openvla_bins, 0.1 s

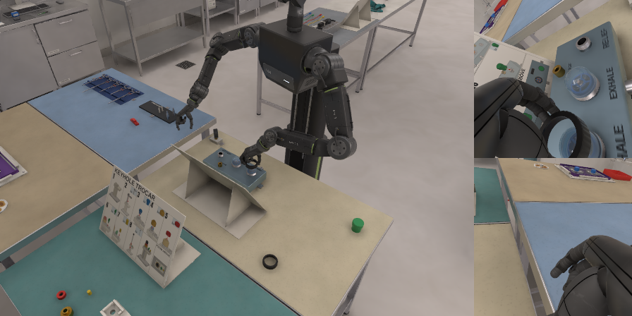R -266 -155 1735, 8 97 22, -99 11 -10, 32, tips 13 8 104, 13 70 105, 5 37 62, -8 34 55, -18 33 50. L 66 21 1585, 1 76 65, 99 8 -12, 52, tips 13 -4 105, 20 -69 105, 6 -69 105, -9 -35 48, -18 -35 44. Base. Camera 1154, -2 -76 -64

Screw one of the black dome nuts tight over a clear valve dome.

128 128 128 128 128 128 102 128 128 128 128 128 128 128 128 128 128 128 128 128 128 128 128 132 131 128 128 128 119 128 128 128 128 128 128 128 128 128 128 128 128 128 128 128 128 128 128
